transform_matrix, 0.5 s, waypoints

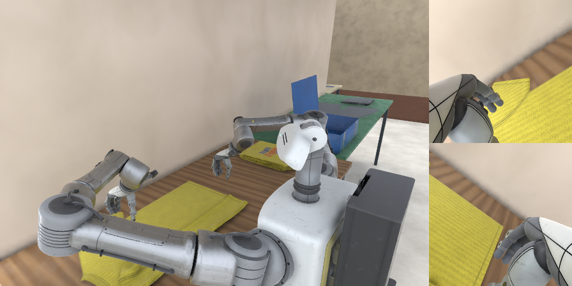R 559 -290 124, 0 0 -100, 100 0 0, 38, tips 14 24 134, 25 77 135, 6 78 135, -11 78 131. L 668 165 121, 0 1 -100, -99 -11 0, 79, tips 11 -4 134, 24 -101 137, 7 -97 136, -11 -97 131. Base. Camera -167 623 741, 60 -71 -36, -77 -64 -2
right matrix: 0.001 1.000 0.000 0.559 1.000 -0.001 -0.002 -0.290 -0.002 0.000 -1.000 0.124; gripper: 0.038; thumb: 0.014 0.024 0.134; index: 0.025 0.077 0.135; middle: 0.006 0.078 0.135; ring: -0.011 0.078 0.131
left matrix: 0.114 -0.993 0.001 0.668 -0.993 -0.114 0.006 0.165 -0.006 -0.001 -1.000 0.121; gripper: 0.079; thumb: 0.011 -0.004 0.134; index: 0.024 -0.101 0.137; middle: 0.007 -0.097 0.136; ring: -0.011 -0.097 0.131
base: 0.000 0.000 0.000

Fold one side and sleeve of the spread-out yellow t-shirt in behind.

right matrix: 0.001 1.000 0.000 0.559 1.000 -0.001 -0.004 -0.291 -0.004 0.000 -1.000 0.123; thumb: 0.014 0.023 0.134; index: 0.025 0.078 0.135
left matrix: 0.173 -0.985 -0.003 0.653 -0.985 -0.173 0.003 0.178 -0.004 0.002 -1.000 0.095; gripper: 0.048; thumb: 0.014 -0.021 0.134; index: 0.025 -0.087 0.136; middle: 0.007 -0.082 0.136; ring: -0.011 -0.077 0.131
